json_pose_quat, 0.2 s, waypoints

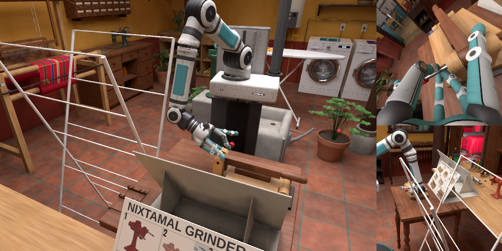R 471 52 96, 7 89 -45, -5 -45 -89, 6, tips 0 -11 146, 95 -31 143, 6 8 146, -6 9 146, -96 -31 142. Base. Camera 1343 195 649, -84 -30 -45, -33 94 0
{"arm": {"position": [0.471, 0.052, 0.096], "rotation": [0.522, -0.852, 0.039, -0.016], "gripper": 0.006, "thumb": [0.000, -0.011, 0.146], "index": [0.095, -0.031, 0.143], "middle": [0.006, 0.008, 0.146], "ring": [-0.006, 0.009, 0.146], "little": [-0.096, -0.031, 0.142]}, "base": [0.000, 0.000, 0.000]}

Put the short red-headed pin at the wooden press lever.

{"arm": {"gripper": 0.000, "thumb": [0.000, -0.005, 0.143], "index": [0.096, -0.031, 0.143], "middle": [0.004, 0.004, 0.144], "ring": [-0.004, 0.004, 0.144], "little": [-0.098, -0.031, 0.142]}}
